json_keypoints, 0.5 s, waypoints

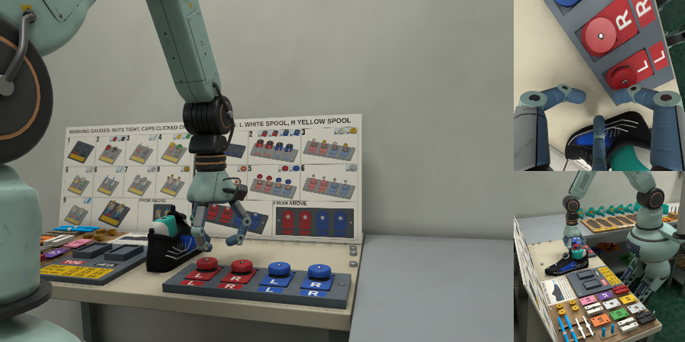R 431 -21 46, 0 0 -100, -47 88 0, 43, tips 0 -29 132, 26 14 133, -25 14 132. Base. Camera -264 -337 265, 95 31 -10, 30 -95 -4
{"arm": {"points": [430.6, -21.3, 166.4, 445.4, -48.9, 46.4, 415.8, 6.2, 46.4], "thumb": [0.0, -29.5, 132.3], "index": [25.5, 14.5, 132.7], "middle": [-25.3, 14.1, 132.2]}, "base": [0.0, 0.0, 0.000]}

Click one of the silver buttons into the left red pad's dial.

{"arm": {"points": [606.1, -5.5, 144.7, 621.8, -32.4, 24.7, 590.5, 21.3, 24.7], "index": [25.6, 14.6, 132.7], "middle": [-25.1, 14.0, 132.1]}, "base": [-0.2, -0.1, 0.000]}
